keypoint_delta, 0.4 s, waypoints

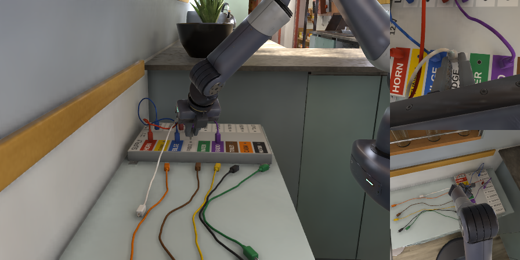R -9 316 1040, -18 78 60, 96 -1 29, 13. Base. Camera 383, 0 29 96, 100 0 0

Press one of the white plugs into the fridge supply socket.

R501503500511499504487499496 B500500500
